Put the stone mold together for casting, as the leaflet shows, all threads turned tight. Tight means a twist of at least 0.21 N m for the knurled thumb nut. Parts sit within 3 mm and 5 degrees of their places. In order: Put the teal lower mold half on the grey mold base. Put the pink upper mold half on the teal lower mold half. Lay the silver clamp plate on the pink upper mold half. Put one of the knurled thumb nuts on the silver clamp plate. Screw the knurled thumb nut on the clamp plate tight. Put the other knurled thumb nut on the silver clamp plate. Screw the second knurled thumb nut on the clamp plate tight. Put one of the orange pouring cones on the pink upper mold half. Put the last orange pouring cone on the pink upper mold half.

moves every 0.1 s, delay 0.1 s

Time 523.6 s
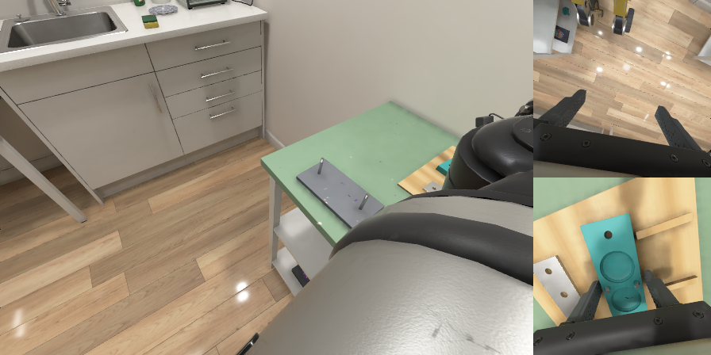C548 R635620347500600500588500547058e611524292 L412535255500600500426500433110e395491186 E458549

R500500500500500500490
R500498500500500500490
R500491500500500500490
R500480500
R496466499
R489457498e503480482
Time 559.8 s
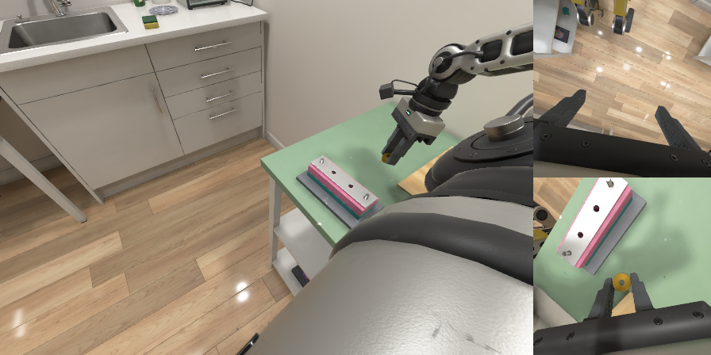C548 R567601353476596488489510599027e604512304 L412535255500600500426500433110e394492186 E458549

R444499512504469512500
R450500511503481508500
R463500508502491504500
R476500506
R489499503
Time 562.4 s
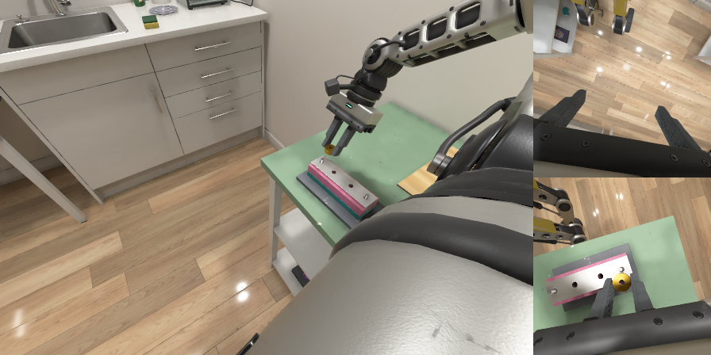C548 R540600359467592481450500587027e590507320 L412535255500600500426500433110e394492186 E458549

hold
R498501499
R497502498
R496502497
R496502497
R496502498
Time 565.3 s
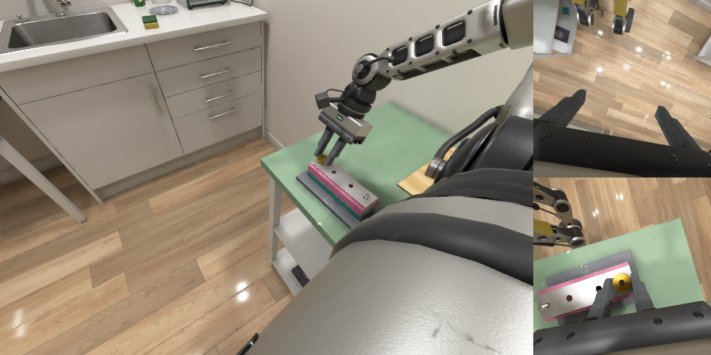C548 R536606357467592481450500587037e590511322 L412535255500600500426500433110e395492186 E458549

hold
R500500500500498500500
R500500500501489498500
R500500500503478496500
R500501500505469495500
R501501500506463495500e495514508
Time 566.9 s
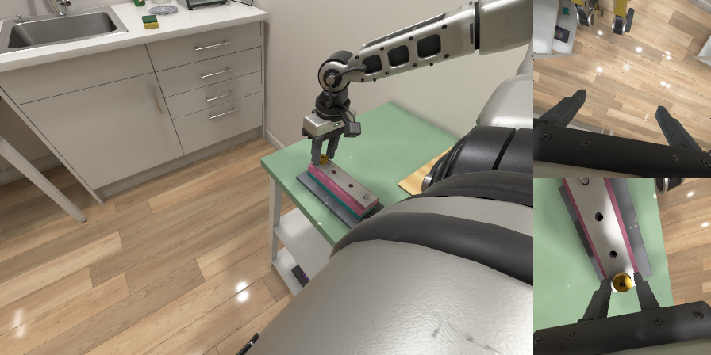C548 R537607357502600497421500439037e588516324 L412535255500600500426500433110e395492186 E458549

R500500500503501502500
R500500500501527501500e498494500
R500500500500546500500
R500500500500555500500
R500500500500558500500
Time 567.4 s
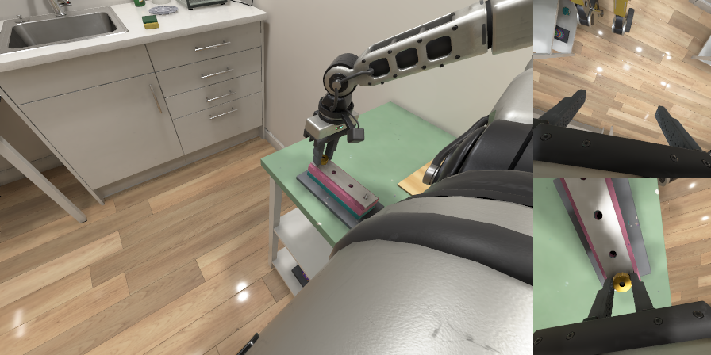C548 R536607357500600500409500458027e588514324 L412535255500600500426500433110e395492186 E458549

R500500500500559500500
R500500500500560500500e497495501
R500500500500560500500
R500500500500559500500
R500500500500559500500e497495501
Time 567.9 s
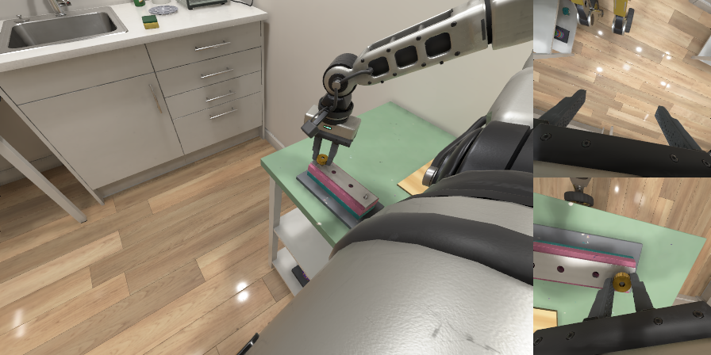C548 R537607357500600500427500569027e587512324 L412535255500600500426500433110e395492186 E458549

R500500500500560500500
R500500500500560500500
R500500500500559500500e496493501
R500500500500559500500
R500500501500560500500
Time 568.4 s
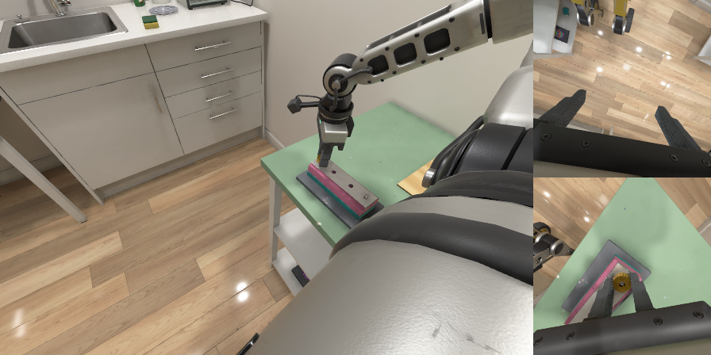C548 R536607357500600500527500596027e585509325 L412535255500600500426500433110e394492186 E458549

R500500501500560500500e493492502
R500500501500559500500
R500500501500559500500
R500500501500559500500
R500500501500560500500
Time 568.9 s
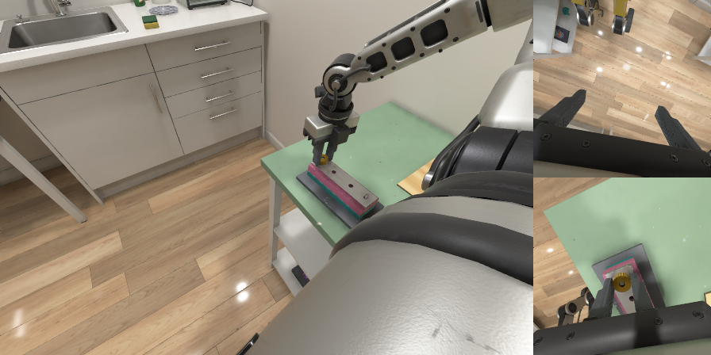C548 R537607357500600500598500521027e581505326 L412535255500600500426500433110e395492186 E458549

R500500501500560500500
R500500501500559500500
R500500501500559500500e486485502
R500500501500560500500
R500500501500560500500
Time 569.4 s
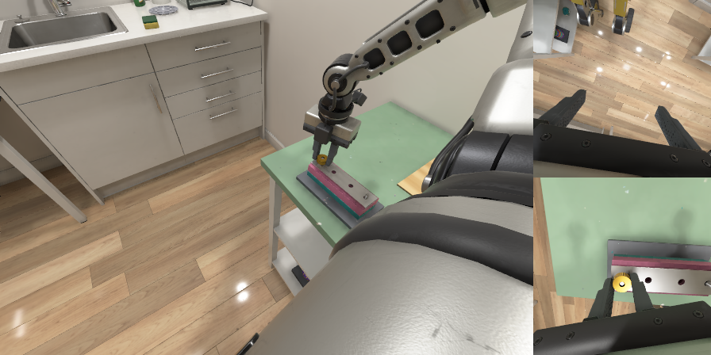C548 R536607357500600500572500431027e577500327 L412535255500600500426500433110e394492186 E458549

R500500501500558500500
R500500501500551499500
R500500501500541499500
R500500500500524500500
R500500500500509500500
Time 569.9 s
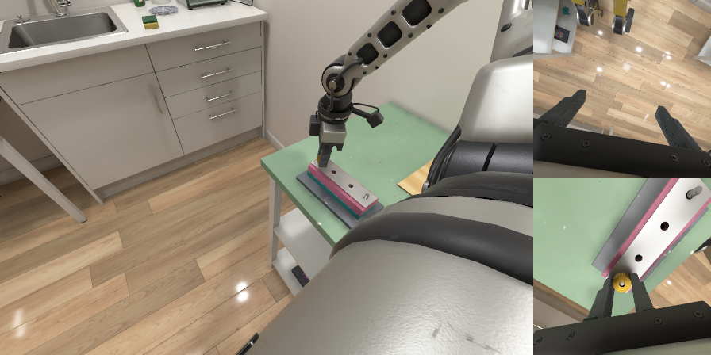C548 R536607357500600500480500402027e567493328 L412535255500600500426500433110e395492186 E458549

hold
hold
R500500500500483500510
R500500500500465500509
R500500500500452500500
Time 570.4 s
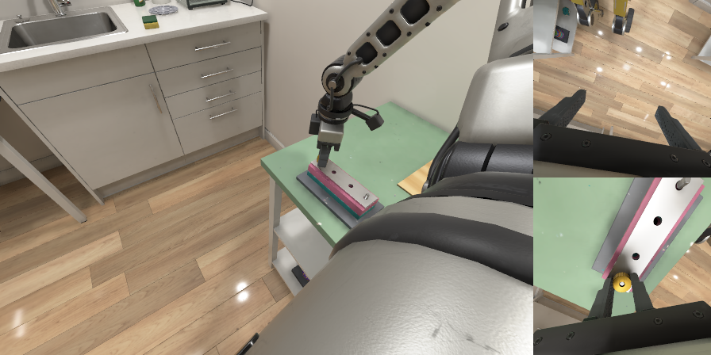C548 R537607357500600500493500400037e570495328 L412535255500600500426500433110e395492186 E458549

R501500500500444500500
R501500500500440500500
R500500500500439500500
R499500500500439500500
R500500500500439500500
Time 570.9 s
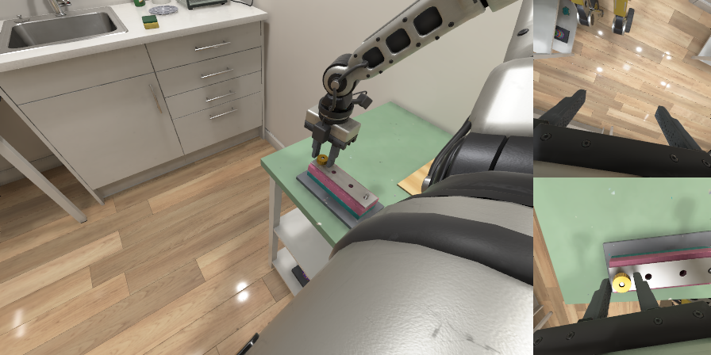C548 R536607357500600500582500443036e578501327 L412535255500600500426500433110e394492186 E458549

R500500500500439500500
R500500500500440500500
R500501500500440500500
R500500500500439500500
R500500500500439500500
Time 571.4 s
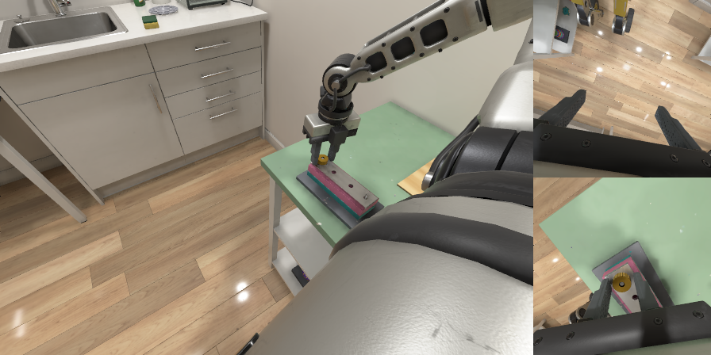C548 R536607357500600500592500538036e583506326 L412535255500600500426500433110e395492186 E458549

R500500500500439500500
R500500500500439500500
R500500500500439500500e503504499
R500500500500439500500
R500500500500439500500
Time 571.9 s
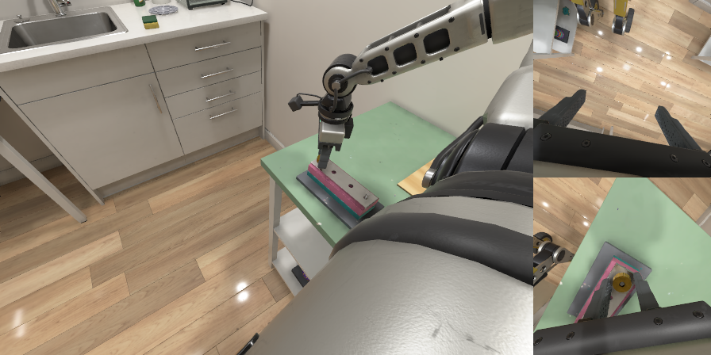C548 R536607357500600500506500600036e586510325 L412535255500600500426500433110e394492186 E458549

R500501500499439500500
R500501500499439500500
R500500500500440500500
R500499500500441500500e500500500
R501500500500447500500
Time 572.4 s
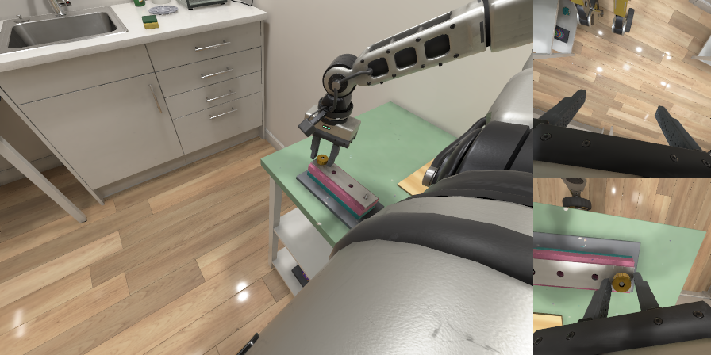C548 R536607357500600500408500540036e588513324 L412535255500600500426500433110e394492186 E458549

R501500500500460500464
R500500500500492500500
R500500500500524500500
R500500500500546500500
R500500500500556500500
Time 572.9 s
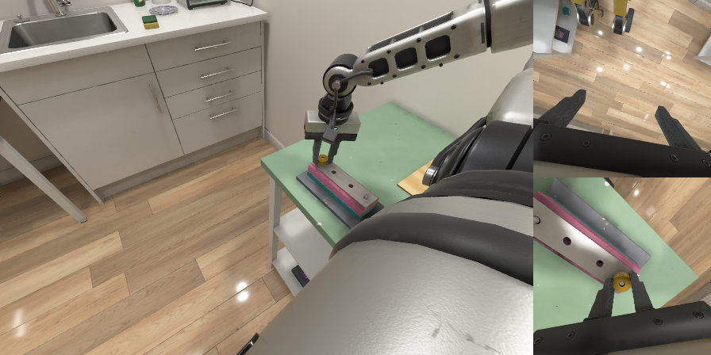C548 R537607357500600500401500513027e588513324 L412535255500600500426500433110e394492186 E458549

R500500500500560500500
R500500500500561500500e495495502
R500500500500561500500
R500500500500561500500
R500500500500561500500
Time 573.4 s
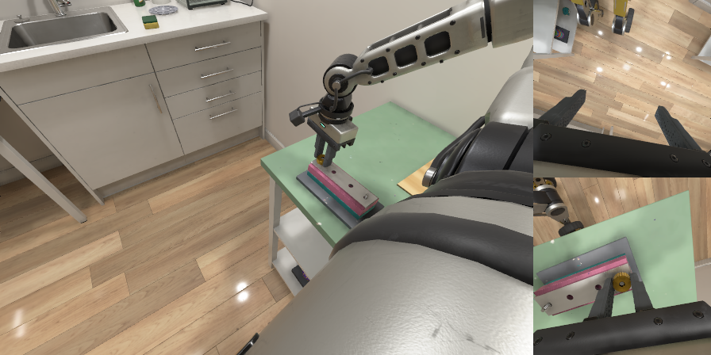C548 R537607357500600500464500593027e587511325 L412535255500600500426500433110e395492186 E458549

R500500500500561500500e494493502
R500500500500561500500
R500500501500561500500
R500500501500561500500
R500500501500561500500
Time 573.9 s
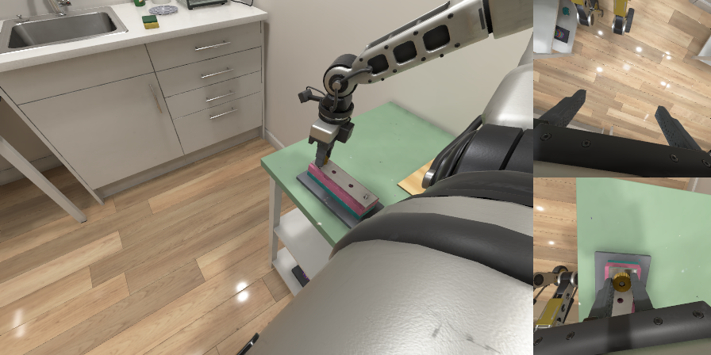C548 R537607357500600500568500573027e584508325 L412535255500600500426500433110e395492186 E458549

R500500501500561500500e492490502
R500500501500561500500
R500500501500561500500
R500500501500561500500
R500500501500561500500
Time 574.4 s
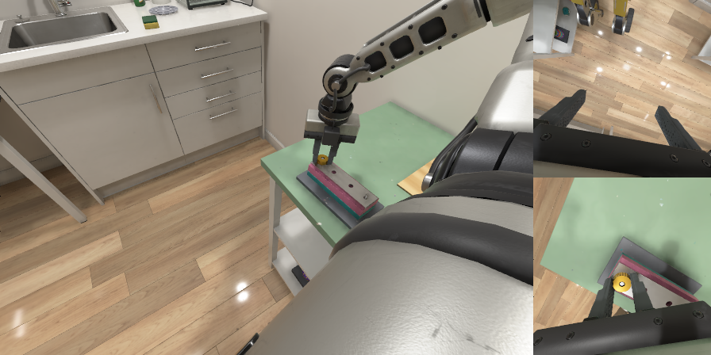C548 R536607357500600500592500461027e579503327 L412535255500600500426500433110e395492186 E458549

R500500501500561500500
R500500501500561500500e484486503
R500500501500560500500
R501500501500553500500
R501500501500543500500
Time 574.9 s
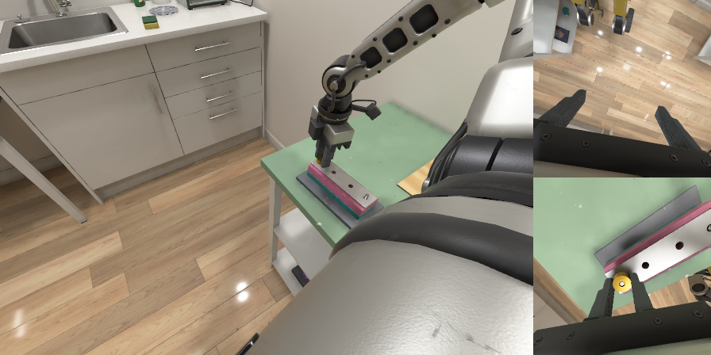C548 R536607357500600500517500401027e573497328 L412535255500600500426500433110e395492186 E458549

R500500500500525500500
hold
R500500500500501500500
hold
R501500500500497500510
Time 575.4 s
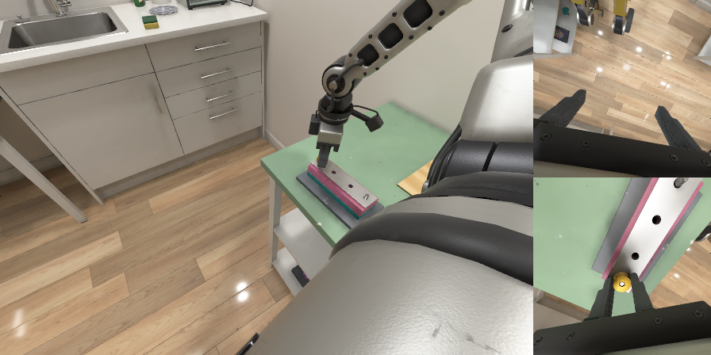C548 R536607357500600500476500403027e569495328 L412535255500600500426500433110e394492186 E458549

R501500500500483500500
R500500500500467500500
R499500500500453500500
R500500500500444500500
R500500500500440500500
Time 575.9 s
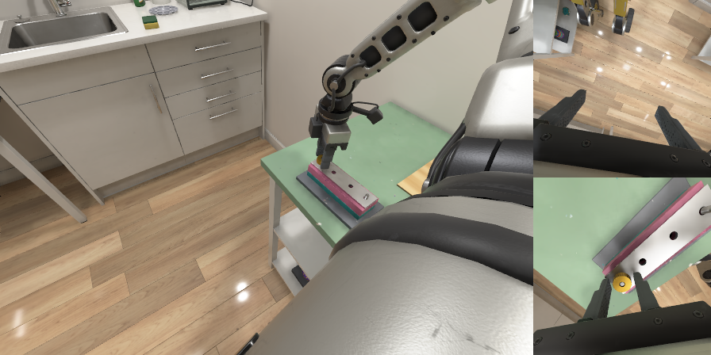C548 R537607357500600500519500402037e573498328 L412535255500600500426500433110e394492186 E458549

R500501500500439500500
R500500500500439500500
R500500500500439500500
R500500500500439500500
R500500500500440500500
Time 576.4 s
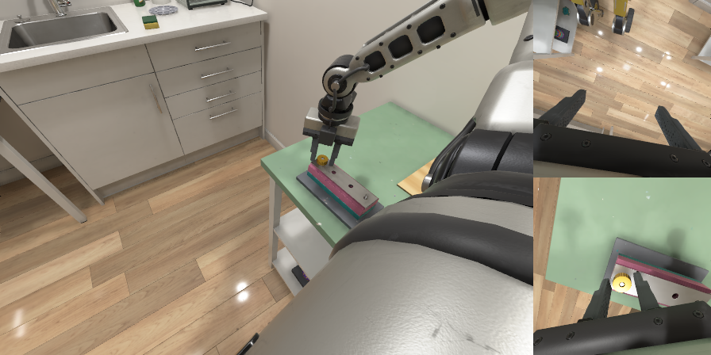C548 R537607357500600500596500474037e581504326 L412535255500600500426500433110e394492186 E458549

R500500500500440500500
R500500500500439501500
R500500500500439501500
R500500500500439500500e503505499
R500501500500439500500
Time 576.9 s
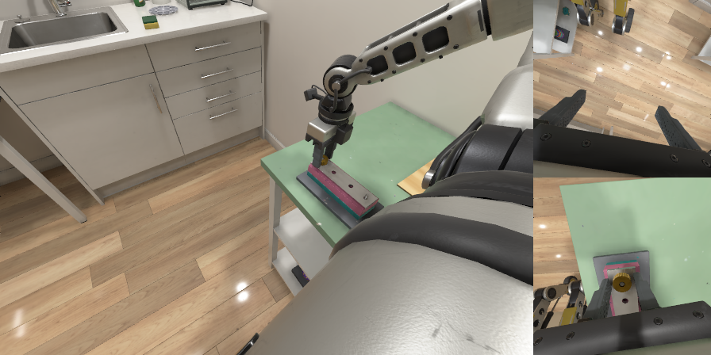C548 R537607357500600500558500582037e585510325 L412535255500600500426500433110e394492186 E458549

R500500500500439500500
R500500500500439500500
R500500500500439500500
R500500500500440500500e502501499
R500500500500440500500
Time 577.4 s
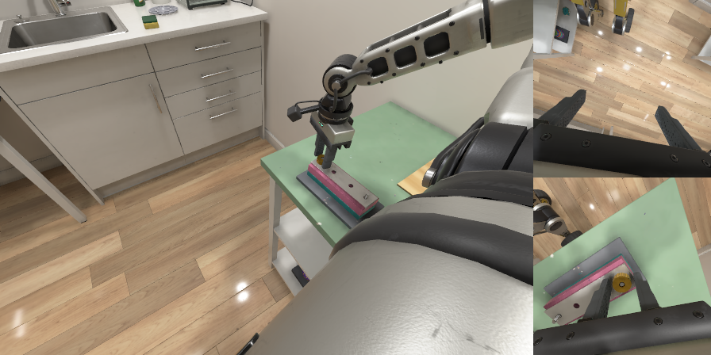C548 R536607357500600500462500592037e587512325 L412535255500600500426500433110e395492186 E458549

R500500500500439500500
R500500500500440500500
R500500500500447500500
R500500500500460500464
R500500500500492500500
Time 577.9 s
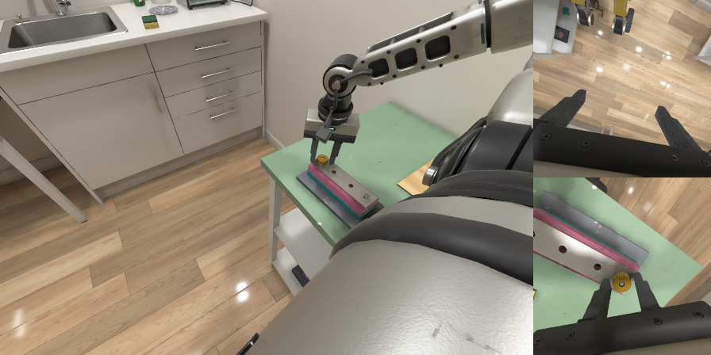C548 R536607357500600500401500511037e588514324 L412535255500600500426500433110e395492186 E458549

R501500500500524500500
R500500500500546500500e497495501
R500500500500556500500
R500500500500560500500
R500500500500561500500
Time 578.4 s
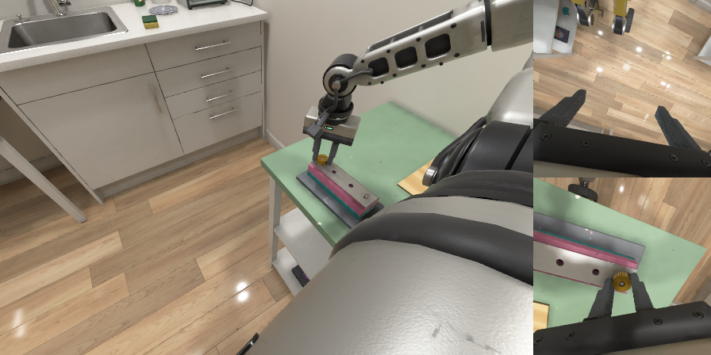C548 R537607357500600500420500560027e587512324 L412535255500600500426500433110e395491186 E458549

R500501500500561500500e496495502
R500501500500561500500
R500501500500561500500
R500501500500561500500
R500501500500561500500e494493502
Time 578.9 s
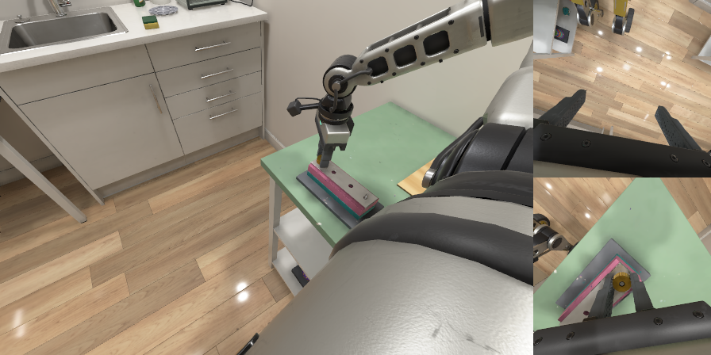C548 R537607357500600500508500600027e586511325 L412535255500600500426500433110e394492186 E458549

R500501501500561500500
R500501501500561500500
R500501501500561500500
R500501501500561500500
R500501501500561500500
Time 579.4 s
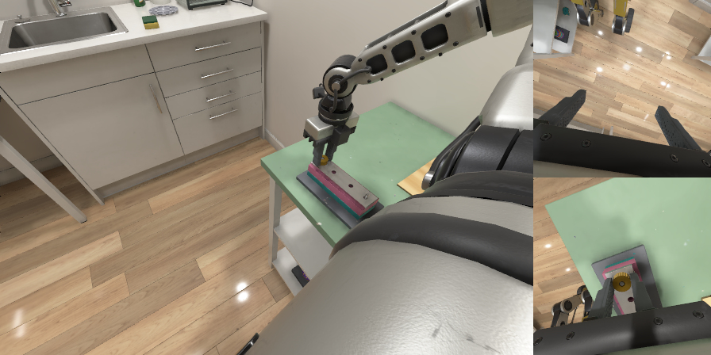C548 R537607357500600500593500537027e583507326 L412535255500600500426500433110e395492186 E458549

R500501501500561500500
R500501501500561500500e489489503
R500501501500561500500
R500501501500561500500
R501501501500561500500
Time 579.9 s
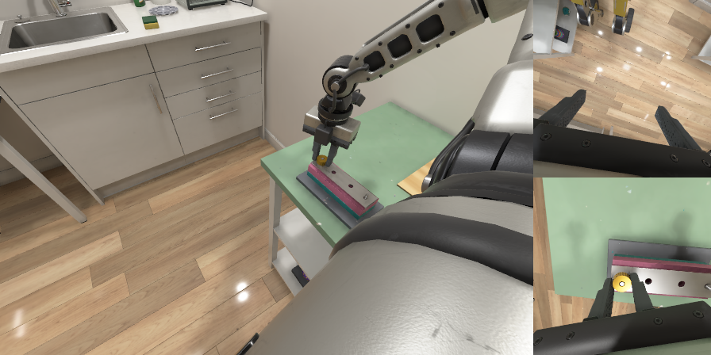C548 R536608357500600500574500433027e579502327 L412535255500600500426500433110e395492186 E458549

R501501501500560500500
R501501501500553500500
R501501501500543500500
R501501500500525500500
R501501500500509500500
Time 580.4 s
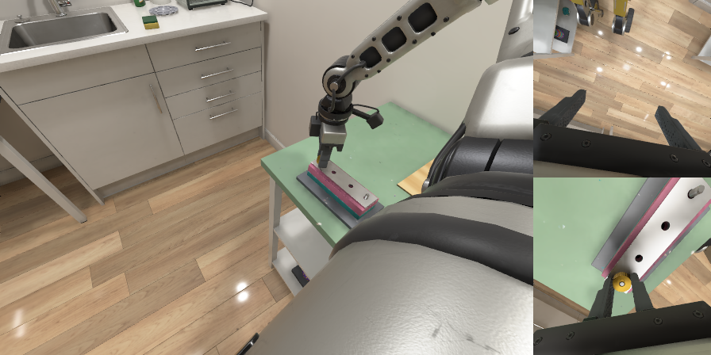C548 R536608357500600500484500401027e572497328 L412535255500600500426500433110e395492186 E458549

hold
hold
R501501500500483499510
R501501500500465499509
R500500501500451500500
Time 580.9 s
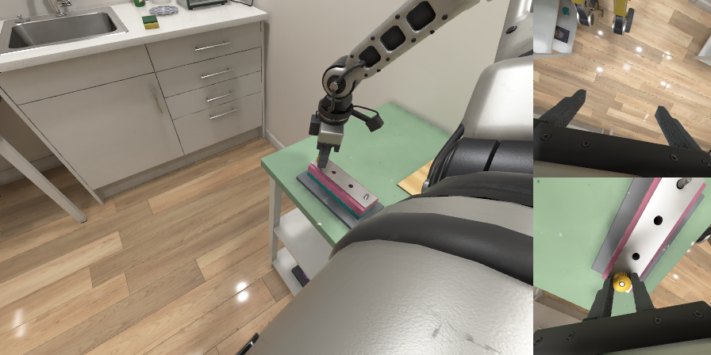C548 R537608357500600500485500401038e572497328 L412535255500600500426500433110e395492186 E458549

R499499501500444501500
R499499500500440500500
R500500500500439500500
R500500500500439500500
R500500500500440500500
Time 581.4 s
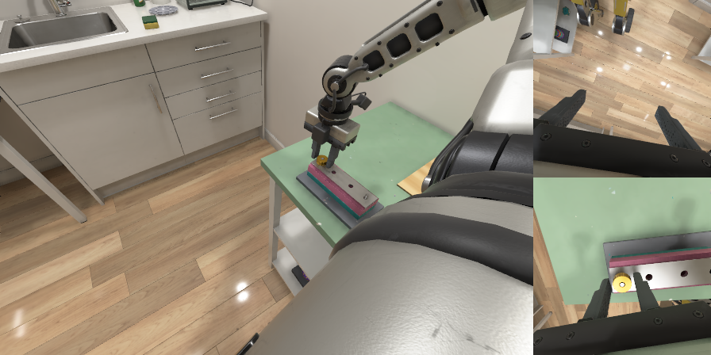C548 R537608357500600500582500443036e580504326 L412535255500600500426500433110e395492186 E458549

R500500500500439500500
R500500500500439500500
R500500500500439500500
R500500500500439500500
R500501500500439500500e504505499
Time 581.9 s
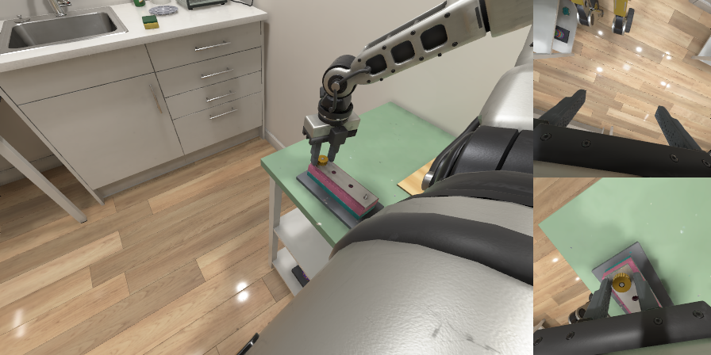C548 R537607357500600500592500539036e584508326 L412535255500600500426500433110e394492186 E458549

R500500500500440500500
R500500500500440500500
R500500500500439500500
R500501500500439500500
R500500500499439500500
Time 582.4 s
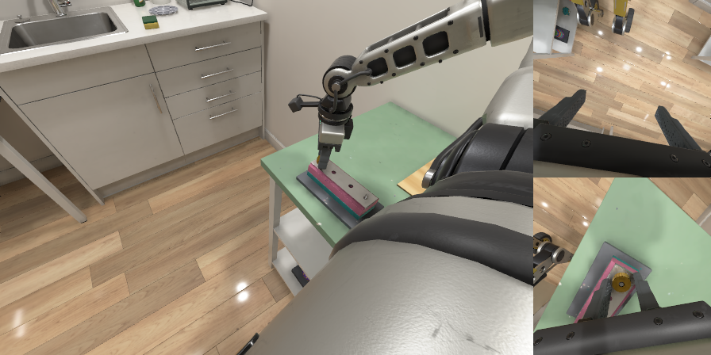C548 R537608357500600500506500600036e586511325 L412535255500600500426500433110e394492186 E458549

R500500500500439500500
R500500500500439500500e502503499
R500500500500439500500
R500500500500441500500
R500500500500447500500
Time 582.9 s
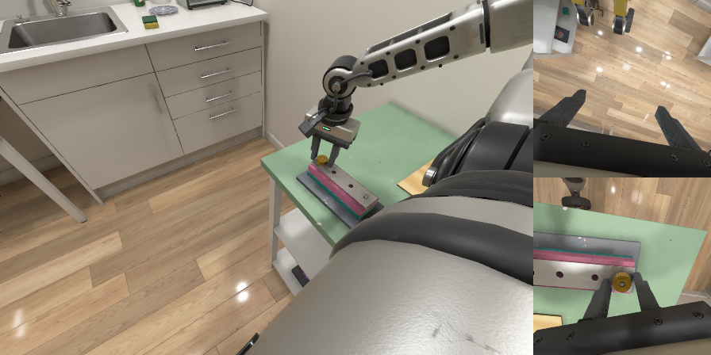C548 R537607357500600500408500539036e588514324 L412535255500600500426500433110e395492186 E458549

R500500500500460500464
R500500500500492500500e498498501
R500500500500524500500
R500500500499546500500
R500500500499556500500
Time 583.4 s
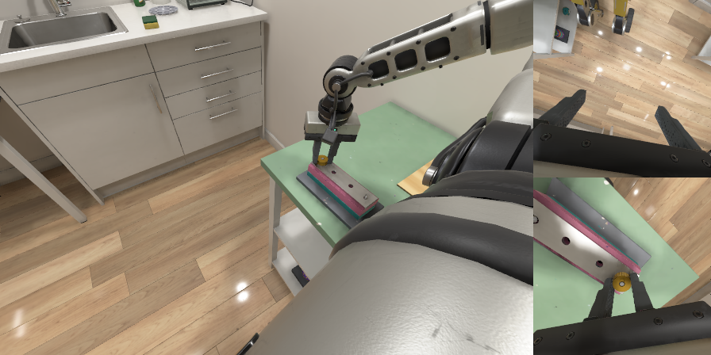C548 R537608357500600500402500521027e588514324 L412535255500600500426500433110e394492186 E458549

R500500500500560500500
R500500500500561500500e496494501
R500500500500561500500
R500500500500561500500
R499500500500561500500
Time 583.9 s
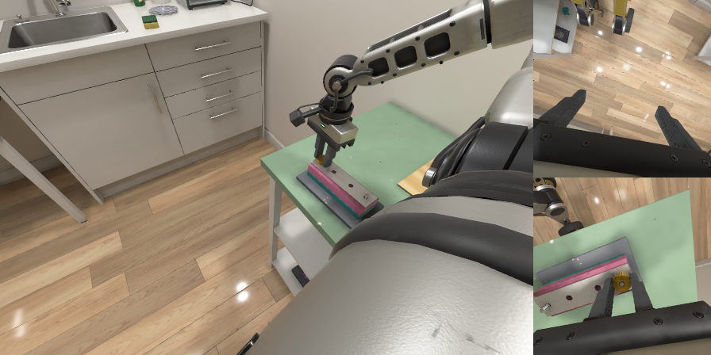C548 R537607357500600500475500597027e587511325 L412535255500600500426500433110e395491186 E458549

R499500500500561500500
R499500500500561500500
R499500501500561500500e493493503
R500500501500561500500
R500500501500561500500
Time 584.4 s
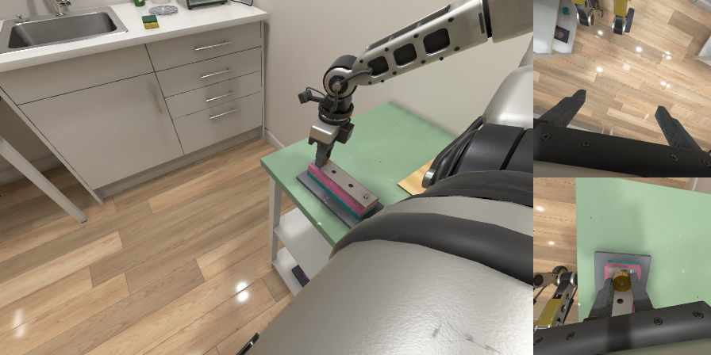C548 R537607357500600500568500573027e585509325 L412535255500600500426500433110e394492186 E458549

R500500501500561500500
R500500501500561500500
R500500501500561500500
R500500501500561500500e490490503
R500500501500561500500
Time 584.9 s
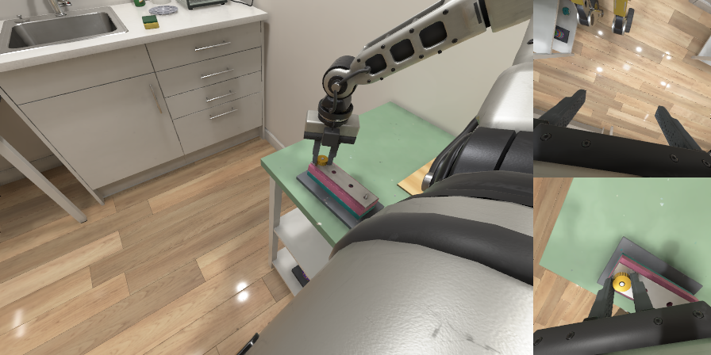C548 R536608357500600500596500471027e582505326 L412535255500600500426500433110e395492186 E458549

R500500501500561500500
R501500501500561500500
R501500501500560500500
R501500501500553500500
R501500501500543500500
